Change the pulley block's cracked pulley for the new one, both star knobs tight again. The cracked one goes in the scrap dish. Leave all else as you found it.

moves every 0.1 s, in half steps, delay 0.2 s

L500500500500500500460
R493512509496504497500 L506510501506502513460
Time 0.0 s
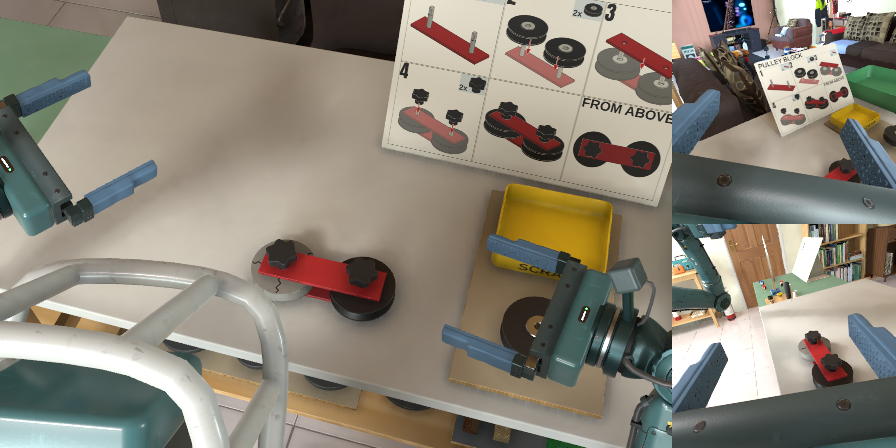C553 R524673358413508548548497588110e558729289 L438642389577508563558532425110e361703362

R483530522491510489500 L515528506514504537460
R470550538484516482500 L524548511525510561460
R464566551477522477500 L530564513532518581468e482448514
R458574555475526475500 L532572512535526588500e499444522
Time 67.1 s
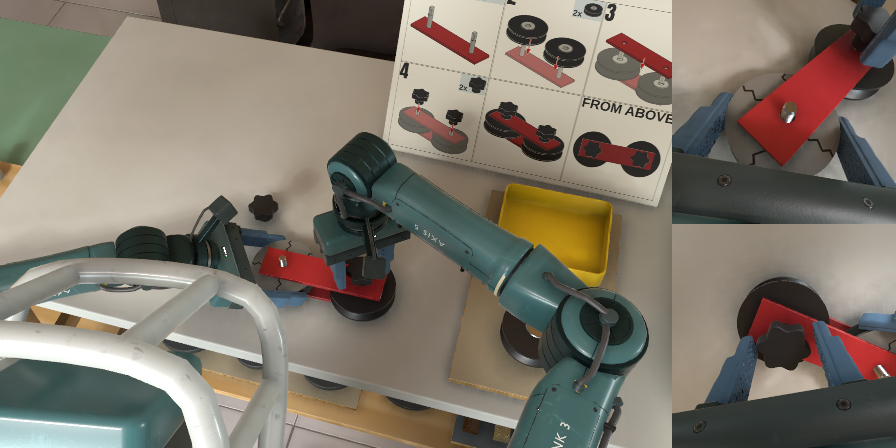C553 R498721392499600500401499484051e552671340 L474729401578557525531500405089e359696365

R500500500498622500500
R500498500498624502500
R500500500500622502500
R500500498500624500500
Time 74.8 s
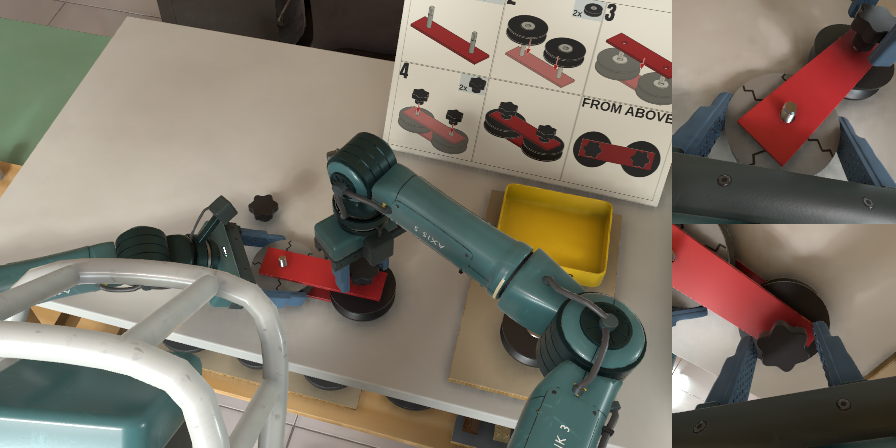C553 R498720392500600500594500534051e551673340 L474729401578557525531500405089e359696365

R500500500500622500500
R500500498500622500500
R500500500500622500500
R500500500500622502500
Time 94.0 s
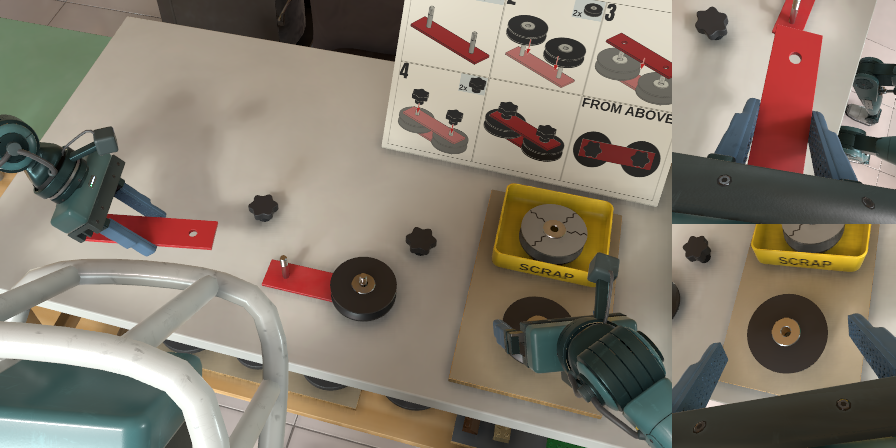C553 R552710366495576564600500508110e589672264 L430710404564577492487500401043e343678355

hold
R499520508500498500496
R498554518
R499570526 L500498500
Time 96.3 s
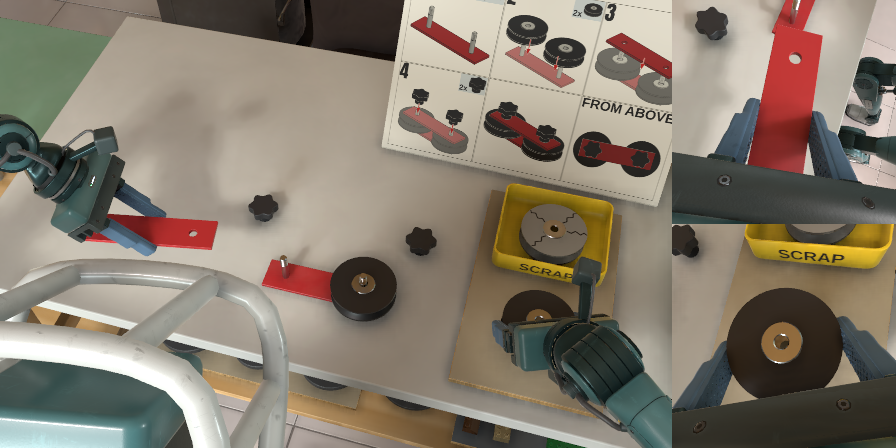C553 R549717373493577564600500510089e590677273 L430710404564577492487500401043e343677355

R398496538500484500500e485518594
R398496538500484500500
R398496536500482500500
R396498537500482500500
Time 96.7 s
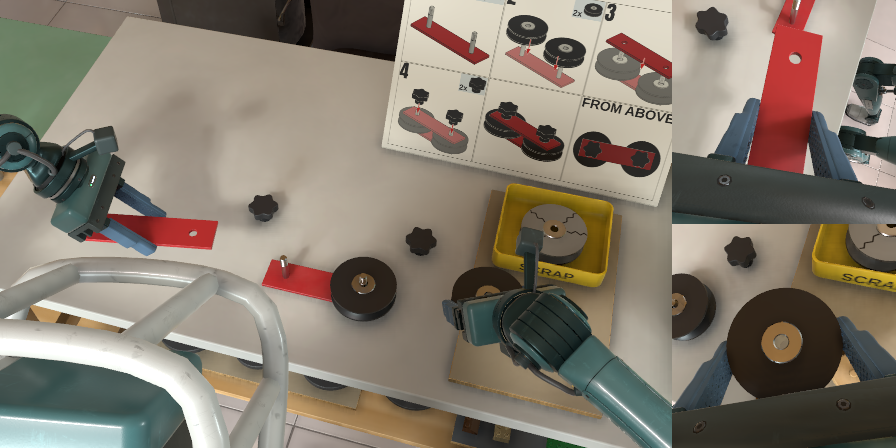C553 R531714380487577562598500520089e587681292 L430710404564577492487500401043e343677355

R398496536500484500500
R396496537500484500500e451508593
R398496536502482502500e446504585
R398496536502482502500e441506580
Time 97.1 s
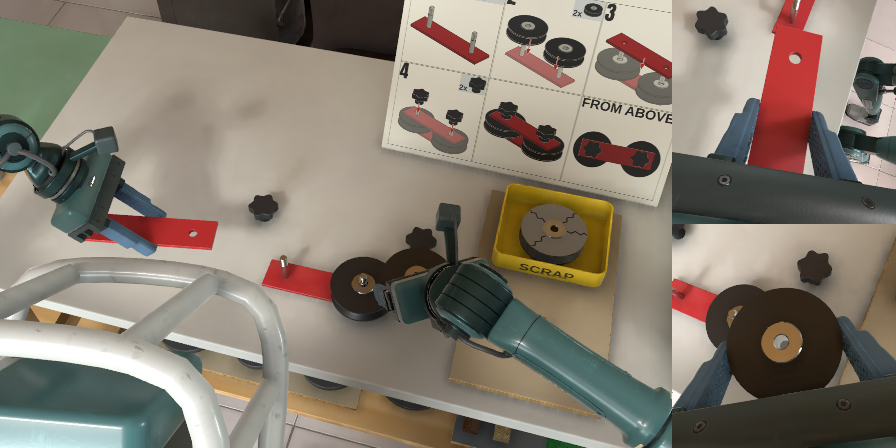C553 R509714388480578560595500532089e578684312 L430710404564577492487500401043e343677355

R398494536502482502500e438506574
R398496536502484500500e436502570
R405502534502486500500
R417506530502490502500
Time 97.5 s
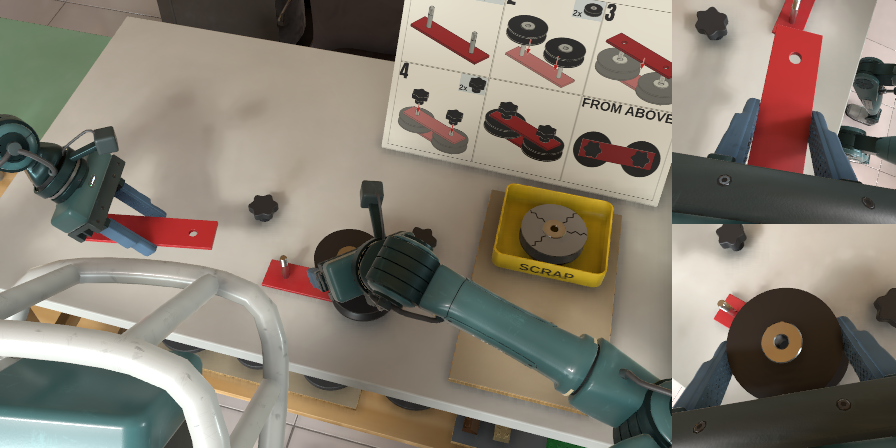C553 R488713395472577557590501544089e565685328 L430710404564577492487500401043e343677355

R436512524502494502500
R459514515
R481508506
R494502501
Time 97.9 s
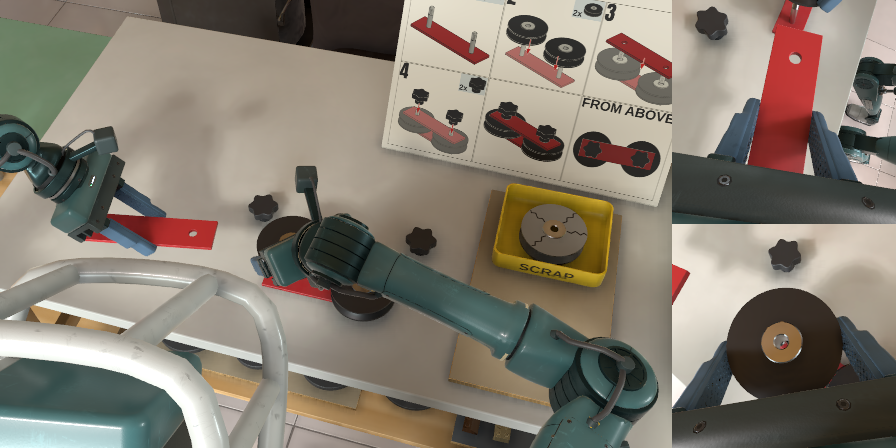C553 R472716401468576556587500549089e554687336 L430710404564577492487500401043e343677355

hold
hold
R502504500
R502510500
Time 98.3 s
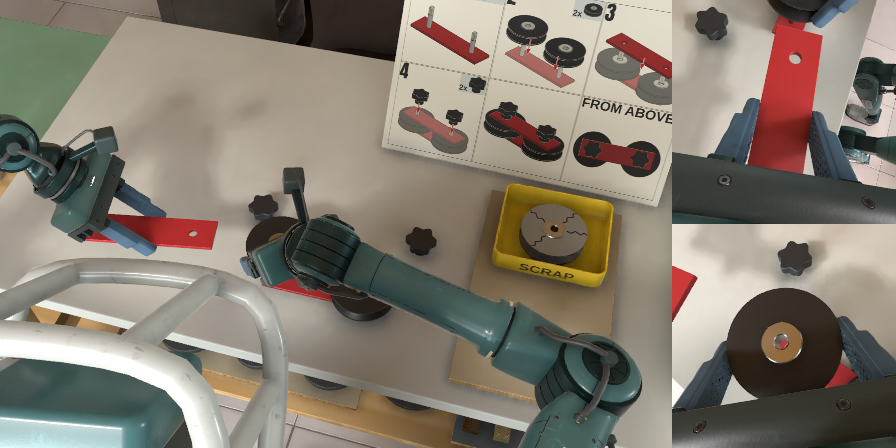C553 R470716402468576556587500549089e553687336 L430710404564577492487500401043e343677355

R502516500
R500516500
R500514498
R500510498
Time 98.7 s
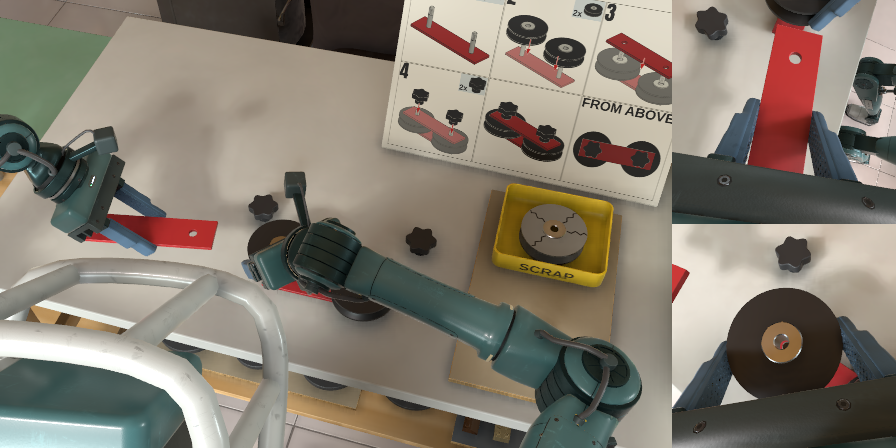C553 R471719402468576556587500549089e554689336 L430710404564577492487500401043e343677355

hold
hold
hold
R500512500
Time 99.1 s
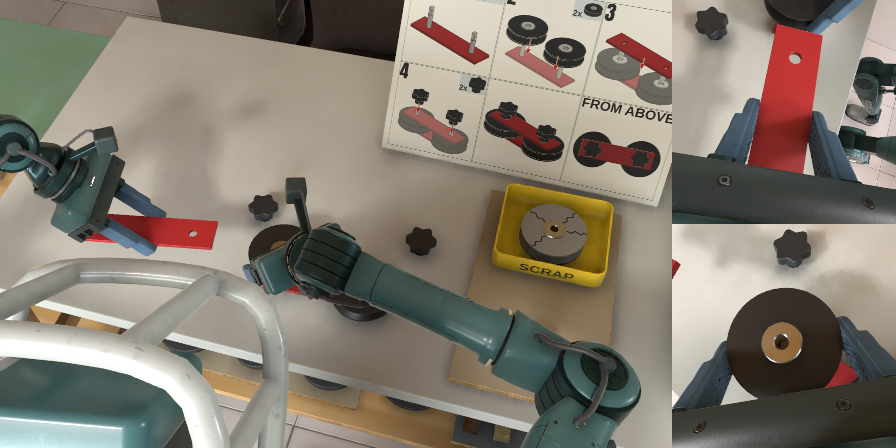C553 R471721402468576556587500549089e554690336 L430710404564577492487500401043e343677355

R500526500
R500538500
R500540498
R500532500
R500520500
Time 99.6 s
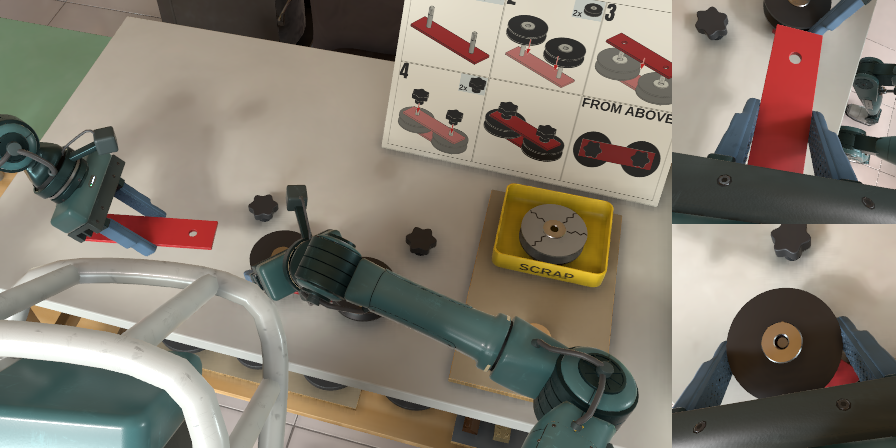C553 R470727402468576556587500549089e553693334 L430710404564577492487500401043e343677355

hold
hold
R500502498500500500517
hold
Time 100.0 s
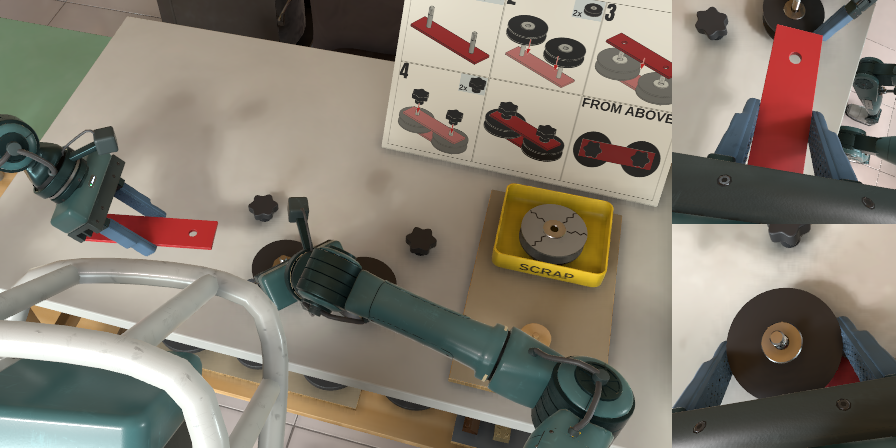C553 R470730402468576556587500549089e553695334 L430710404564577492487500401043e343677355

hold
hold
R500496500
R503476496
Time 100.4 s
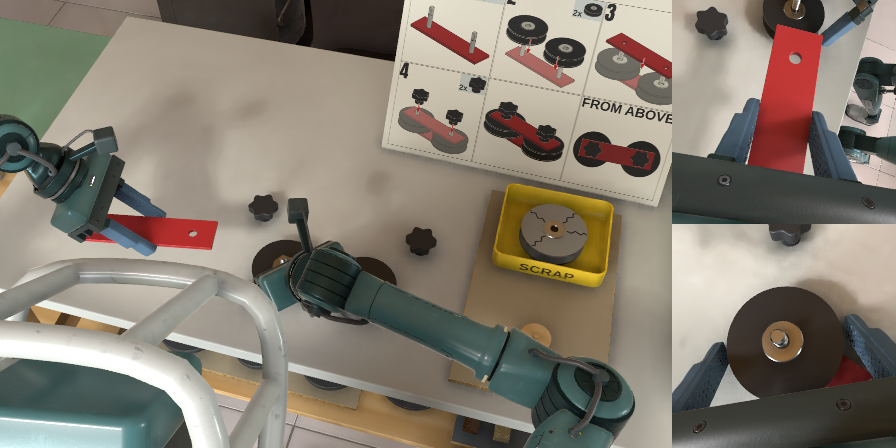C553 R470730402468576556587500549106e553695334 L430710404564577492487500401043e343677355

R509450489500498498500 L504498498
R525430487498484486500 L521500491500502500500
R539430491498468470460 L544502483500504500500
R557452503499446454460 L569506472500506500500
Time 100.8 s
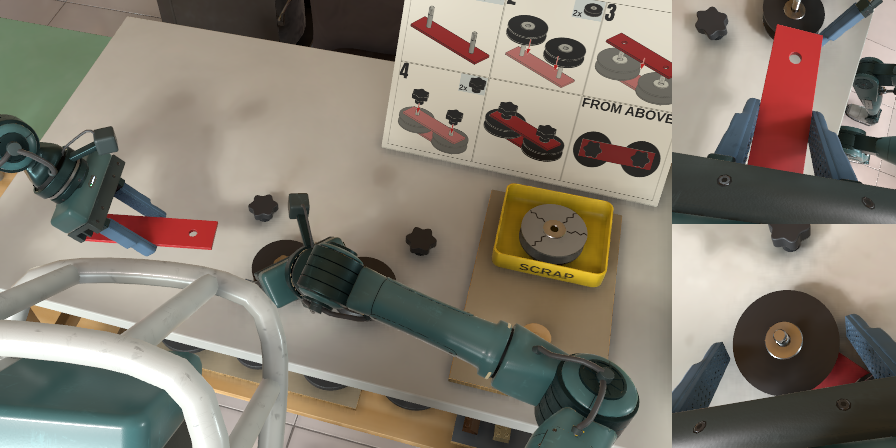C553 R472724400468577556586499551106e555690334 L431710404564577492487500401043e343678356

R564480512495428444460 L583508466500508500500
R571494518493418442463 L590508463500510500500e543510541
R571498518491414445500 L590506465500510498500
R571498518488412449500 L590506463500510498500
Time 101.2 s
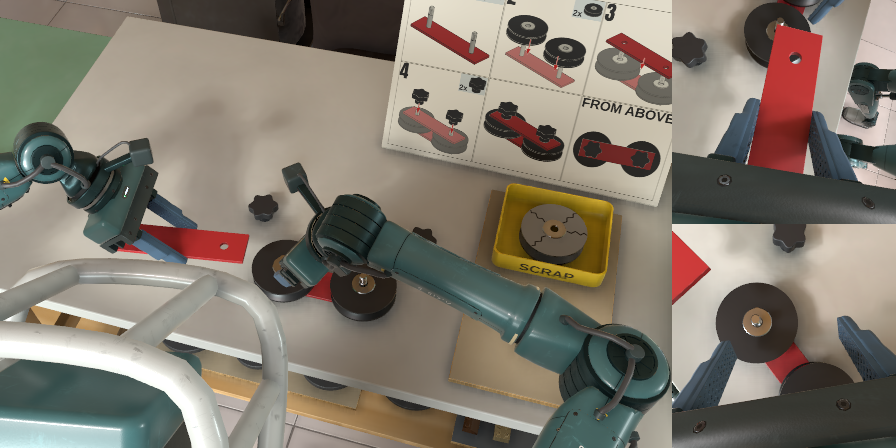C553 R483716401475587542554477581083e558676336 L446712398563577489483500402043e351680363

R569498518487410455500 L590508463500510500500
R569496518483408462500 L588506463500508500500
R571498518480406464500 L586506463500508498500
R575502519478406470500 L575506469500508498500
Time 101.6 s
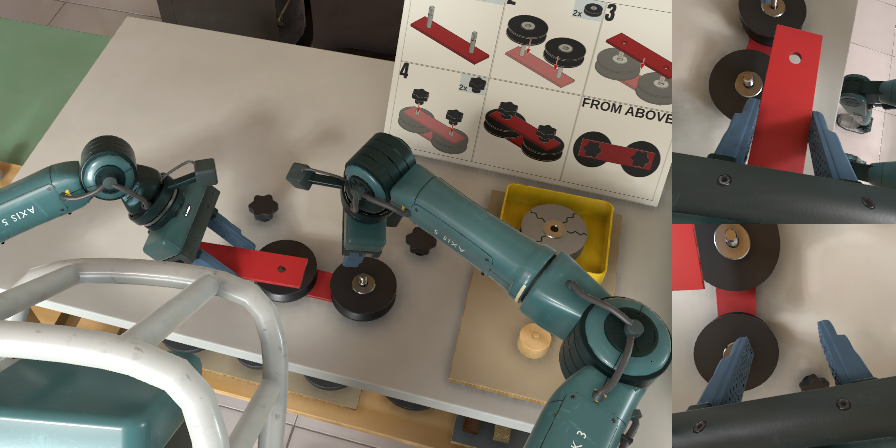C553 R498715405487597521487477596060e555669338 L465714390562577484475500403043e363683372

R579512521479414476500 L560504477500506500500
R573524519486444486500 L533502486
R554532514
R529524507500494498500 L498498500500500498500
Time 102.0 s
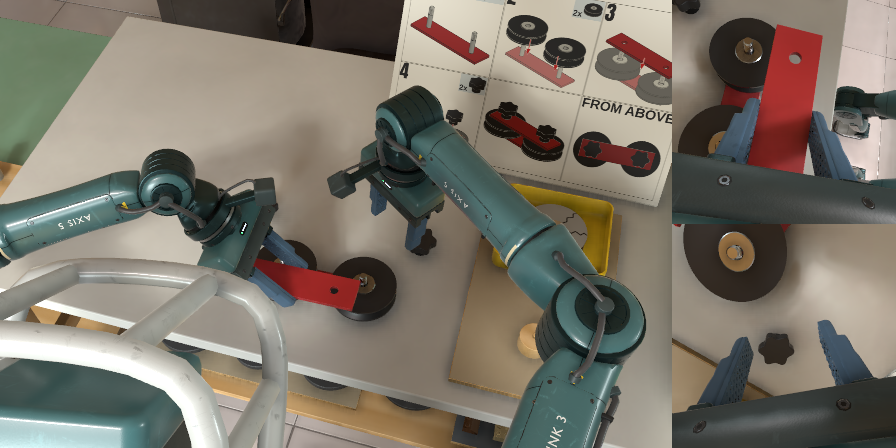C553 R514717409498600501430498571060e548667342 L479715384561577481471500404043e374685377

R510510503
hold
L500498500
R500504500500500500496 L502500504
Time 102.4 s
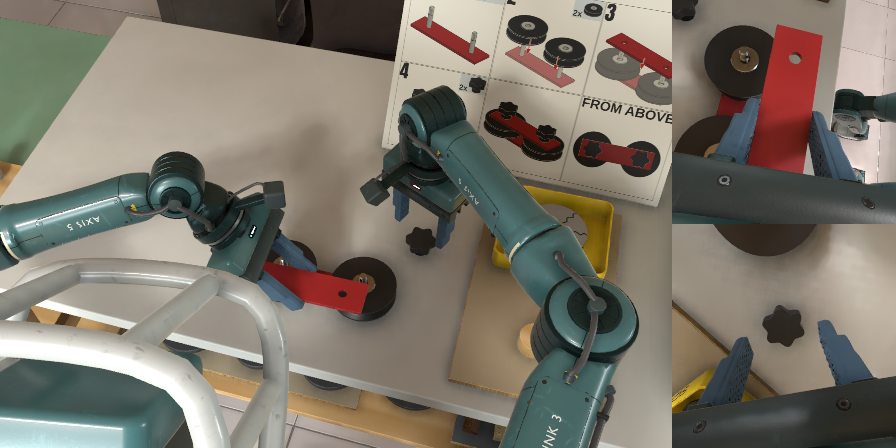C553 R519721411500600500426500568060e549668342 L479715384562577481471500404043e373685377

R502524502 L515504522
R502544502500498500500 L526510545
R502552502 L533520554
R500544500500498500476 L530526551
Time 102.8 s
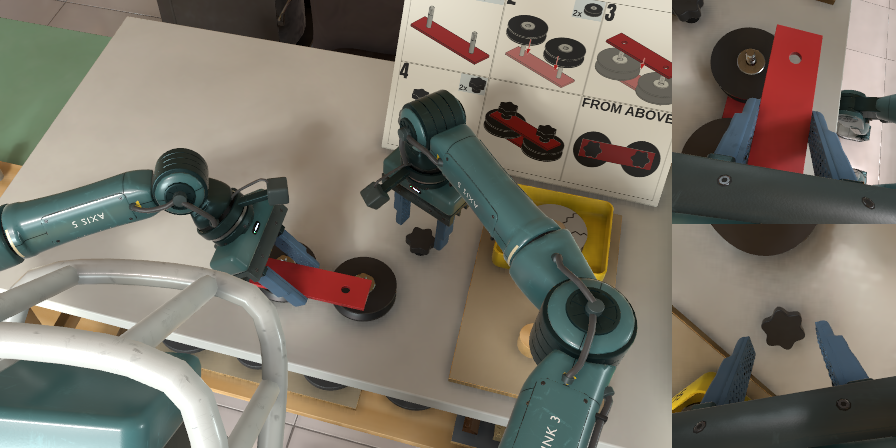C553 R519725411500600500426500567056e549670342 L482716389561577481471500404043e377686378

R500524500 L518526530
R500508500 L505520511
L500514500
L500510500
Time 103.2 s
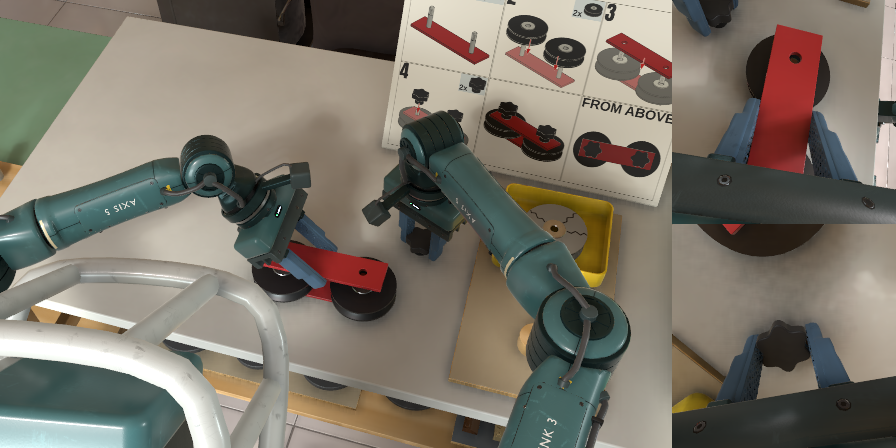C553 R519731411500600500425500567039e549673342 L486722396562577481471500404043e382688379

R500500500500500500492
hold
hold
L500504500
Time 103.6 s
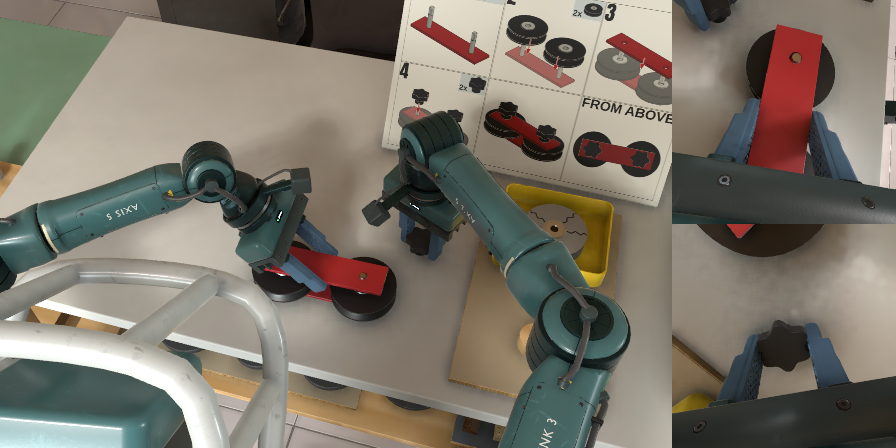C553 R519731411500600500425500567038e549673342 L486723396562577481471500404043e383689379

L502510500
L502514502
L502510502
L500506502
L498502500
